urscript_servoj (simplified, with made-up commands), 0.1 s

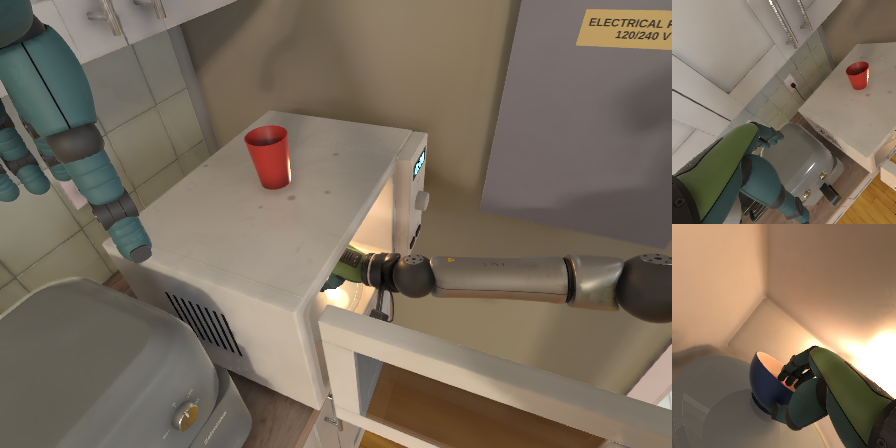R joints 70 -19 -81 35 -12 -12 79, 707 314 56, 51 47 -72, 53 49 70, 32, tips 15 22 125, 21 69 126, 4 69 125, -13 70 122, -28 72 109. L joints 0 128 34 77 107 -92 29, 433 493 502, 0 0 -100, -91 -42 0, 96, tips 15 12 123, 21 -106 124, 4 -106 125, -13 -107 122, -28 -104 102. Camera 200 422 630, 71 -26 -65, -41 -91 -8
right: servoj([1.2174, -0.3294, -1.4061, 0.6186, -0.2020, -0.2051, 1.3801])
right: rq_move(170)
right: set_thumb([0.015, 0.022, 0.125])
right: set_index([0.021, 0.069, 0.126])
right: set_middle([0.004, 0.069, 0.125])
right: set_ring([-0.013, 0.070, 0.122])
right: set_little([-0.028, 0.072, 0.109])
left: servoj([-0.0018, 2.2285, 0.5853, 1.3424, 1.8594, -1.6138, 0.4993])
left: rq_move(0)
left: set_thumb([0.015, 0.012, 0.123])
left: set_index([0.021, -0.106, 0.124])
left: set_middle([0.004, -0.106, 0.125])
left: set_ring([-0.013, -0.107, 0.122])
left: set_little([-0.028, -0.104, 0.102])

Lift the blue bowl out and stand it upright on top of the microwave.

right: servoj([1.2211, -0.3233, -1.4124, 0.6325, -0.1920, -0.2136, 1.3777])
right: rq_move(177)
right: set_thumb([0.015, 0.025, 0.125])
right: set_ring([-0.013, 0.069, 0.122])
